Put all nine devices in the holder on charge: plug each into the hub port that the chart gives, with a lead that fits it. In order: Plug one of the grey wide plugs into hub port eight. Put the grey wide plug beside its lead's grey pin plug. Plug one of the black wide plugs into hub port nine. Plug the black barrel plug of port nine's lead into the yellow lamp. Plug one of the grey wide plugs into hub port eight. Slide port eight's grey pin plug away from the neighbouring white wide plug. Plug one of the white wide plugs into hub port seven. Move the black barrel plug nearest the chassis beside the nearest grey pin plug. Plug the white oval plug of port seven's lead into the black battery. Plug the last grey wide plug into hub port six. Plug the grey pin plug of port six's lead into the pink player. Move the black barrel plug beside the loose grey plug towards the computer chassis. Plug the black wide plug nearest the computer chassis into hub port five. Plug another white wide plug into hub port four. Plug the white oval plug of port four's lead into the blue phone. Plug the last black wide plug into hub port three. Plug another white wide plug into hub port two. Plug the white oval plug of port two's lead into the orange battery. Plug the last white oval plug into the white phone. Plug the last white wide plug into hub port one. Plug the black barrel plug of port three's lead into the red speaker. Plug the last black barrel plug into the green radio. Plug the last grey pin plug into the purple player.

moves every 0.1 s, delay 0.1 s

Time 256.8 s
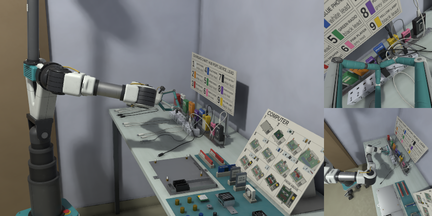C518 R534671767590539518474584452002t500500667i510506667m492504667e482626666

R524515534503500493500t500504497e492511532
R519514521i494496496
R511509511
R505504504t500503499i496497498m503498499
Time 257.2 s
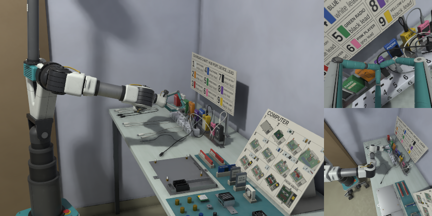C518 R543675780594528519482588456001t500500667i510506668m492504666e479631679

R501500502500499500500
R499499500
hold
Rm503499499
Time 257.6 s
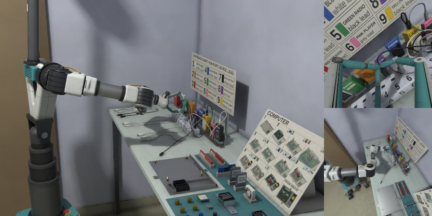C518 R545677781594528519483588456001t500500667i510506668m492504667e479631680

Ri495496497m503498498
Rt500502499i496497498m502499499
hold
hold
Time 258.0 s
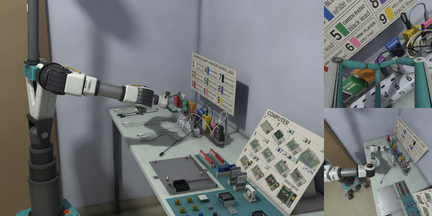C518 R544677781594528520483588456001t500500667i510506668m492504667e479631680

Rt500503498m503499498
R498499499501500499500i495496497m504498498
R497501497503499497500
R495503496505498495500t500502499i496497498m502499499
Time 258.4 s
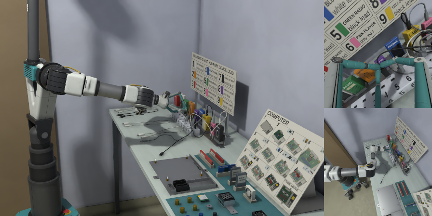C518 R544676781594528520483588456001t500500667i510506668m492505667e479631680

R495504495506498494500
R494504494506498494500
R495505494504498495500
R496504496
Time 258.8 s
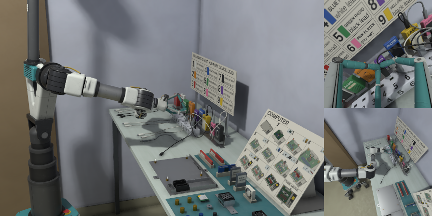C518 R543678780595522523489591461001t500500667i510506668m492505667e478634677

R499504499
R500504502
R501504503
R502504503
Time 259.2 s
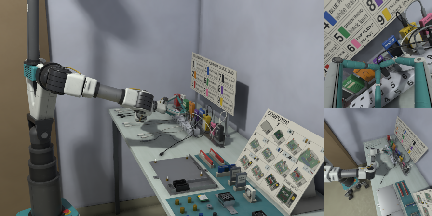C518 R543679779595519524492592463001t500500667i510506668m492505667e478635676

R502504503
R503503503
R502503503
R501502502
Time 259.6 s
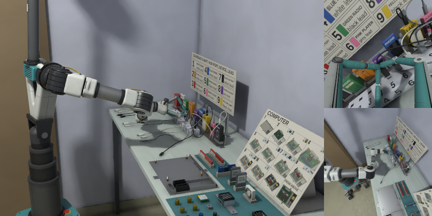C518 R544681780595519524492592463001t500500667i510506668m492505667e478636678

R500502501
R499502500501500500500
R499503500
R498503500t500503498
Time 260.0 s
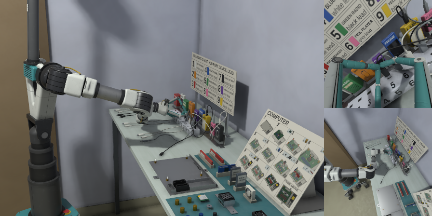C518 R545682781595518524492592463002t500500667i510506668m492504667e477637678

Rt500504498i495497497m504498498
Ri494497496
Rt500505497m505498498
Ri493497496
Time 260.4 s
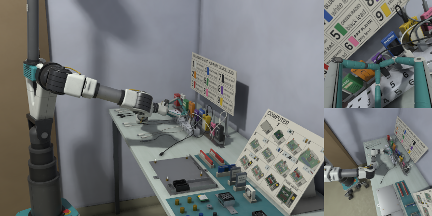C518 R545682781595518524492593463001t500499668i510505668m492504667e477637678

hold
hold
R498502500498500504500
R497502501496500508500
R496503501494500512500
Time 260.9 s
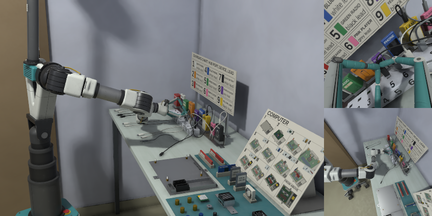C518 R545683780595519524491592463001t500499667i510505668m492504667e477637678

R496503501493500514500
R496504501493500514500
R495505501493500515500m505498497
R495505501493499515500e504486501
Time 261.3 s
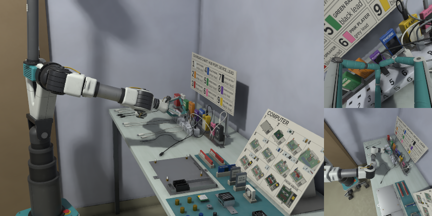C518 R544684781591534522478588457001t500499667i511504668m492504667e478634678

R496505501493499515500
R497507500495500511500
R497508499497500507500
R497511499
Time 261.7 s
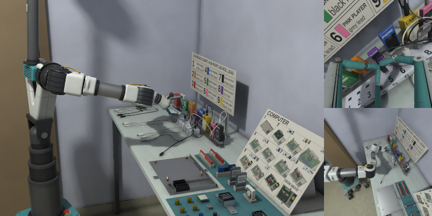C518 R543685781585549520466580451002t500499667i512502668m492503666e480629678

R497512498
R498513498
R498514498
R498515498
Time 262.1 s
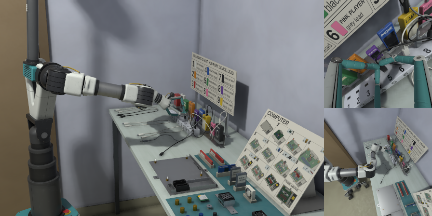C518 R542687781584551520464579451003t500499667i513502668m492502666e480629678

R498516498m505500499
R499512498
hold
hold
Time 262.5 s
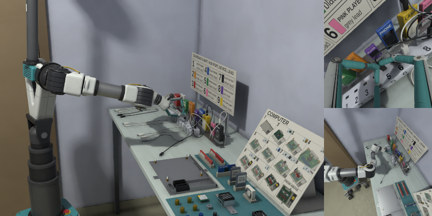C518 R542688781584551520464579451003t500498667i514501668m492501665e479630678

R499506499t500505497i491499496m505501499
R499501500500500500500t500498499i495502497m501504500
R499500500t500489500i500505499m495507502
R499499500t500484501i503506500m493508502
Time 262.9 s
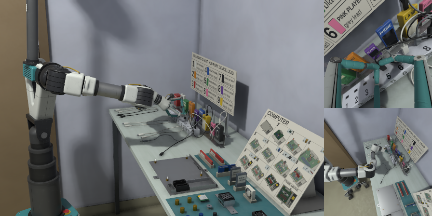C518 R542689781583552520463579451004t500497666i514501667m492501665e479630678

Ri503507500m492509503
R497499500i502507501m492509503
R496500500i500503500m492509503
R495500500m493509503
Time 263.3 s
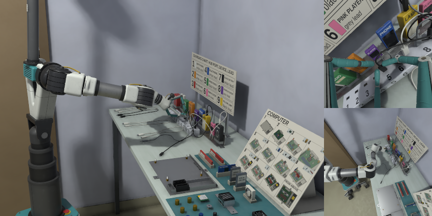C518 R543688781583551520463579451021t500482668i516510667m487505666e480630678

R493500500m493509503
R492499499m494509503
R490498498
R489497498
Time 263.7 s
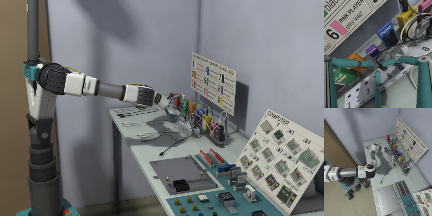C518 R541687781583552520463579451024t500482668i516510667m484509667e480629677

R487495497
R486491497m501498500
R484489496m504495499
R483488496m504495499
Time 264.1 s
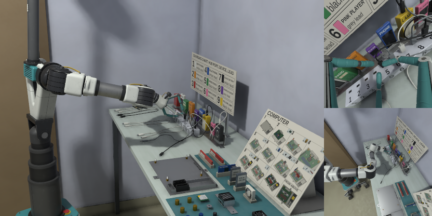C518 R537686780583551520463579451028t500482668i516510667m481514669e480629676

R485482496
R486474494m501498499
R482468489498499505500
R477467482496499512500e507474482
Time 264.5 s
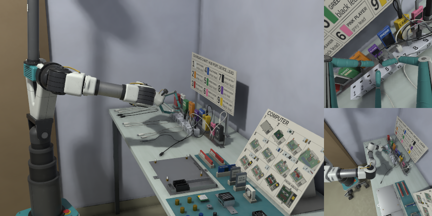C518 R533680778583551520463579451024t500482668i516510667m484509668e481627675

R473473477493498518500
R472482474491497521500
R472492474490496522500
R474499475490496523500
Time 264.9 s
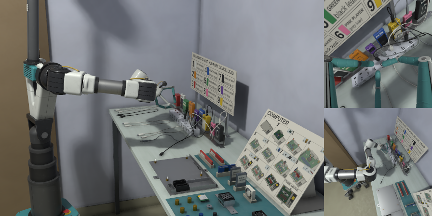C518 R524673771572567518451567444024t500482668i516510667m484509667e483619668

R475502476490495523500
R476506477490495523500
R477508478490494523500
R478510478490494523500
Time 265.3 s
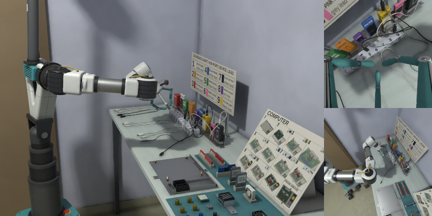C518 R515676762552585513440547435024t500482668i516510667m484509667e484614662

R478512479491493523500
R478515479492493524500
R478518478492493524500
R477521478493493523500
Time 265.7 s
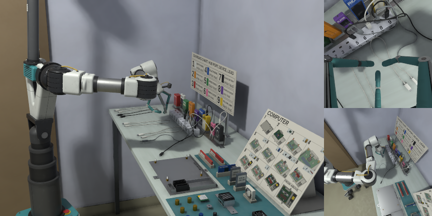C518 R507681755527596507436523427024t500482668i516510667m484509667e484613658

R476525478493493521500
R475528478494493518500
R478527482496494513500
R483524487
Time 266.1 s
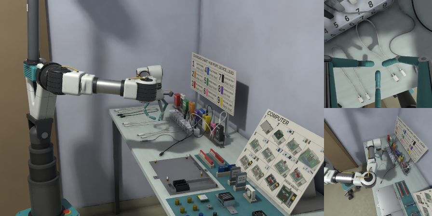C518 R497690747504600501439503421024t500482668i516510667m484509667e483615656

R489515493
hold
hold
hold
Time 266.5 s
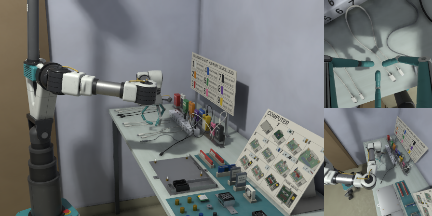C518 R494695745500600500441500419024t500482668i516510667m484509667e483618653

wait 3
R491501496e500498494
R483503492500501500500
R473506486500502500500
R466510483
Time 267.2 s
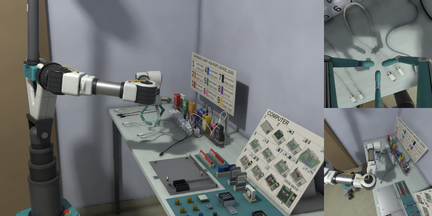C518 R492696744500600500441500420024t500482668i516510667m484509667e483618652

R465515483
R469519485500501500500
R478521490
R487520494
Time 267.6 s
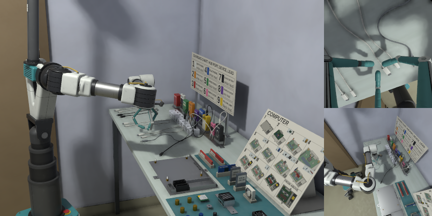C518 R482700739500600500439500420024t500482668i516510667m484509667e482620647

R493516497
R497510499
R498505500
R499503500
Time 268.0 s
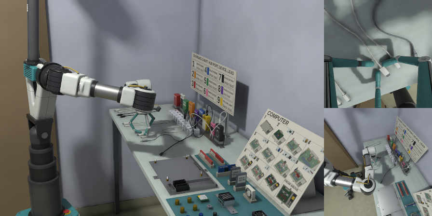C518 R479706737500600500439500421024t500482668i516510667m484509667e481623646

hold
hold
hold
Rt500503500i498499501m503499500
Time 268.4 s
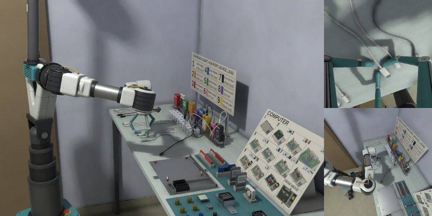C518 R479707737500600500439500421024t500482668i516509667m484509667e481623646

Rt500505500i496498501m504498500
Rt500505500i496498501m504498500
Rt500505500i496497500m504497500
Rt500505500i496497500m504497500
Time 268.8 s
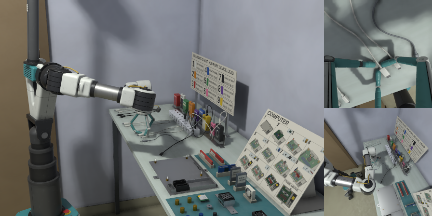C518 R479707737500600500439500421016t500487667i512507667m488507668e481623646

Rt500505500i500501500m500501500
R498499500t500505501i500501500m499501500
Rt500505501
Rt500505501
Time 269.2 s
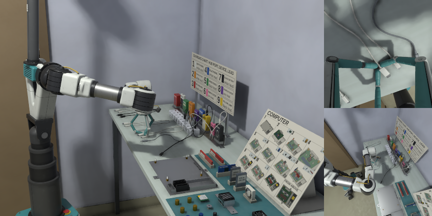C518 R479707737500600500439500421010t500493667i512506668m488507668e481623646

Rt500505500
Rt500505500
Rt500502498i497498498m504498498
Rt500504497i493496497m507496497
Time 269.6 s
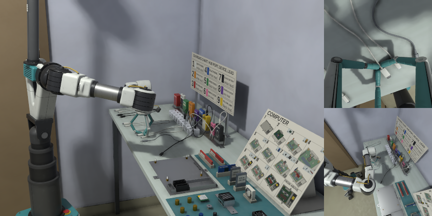C518 R479707737500600500439500421007t500499668i512507668m488507668e481623646

Rt500503497
Rm504498498
hold
R499500500i496497498m502499499
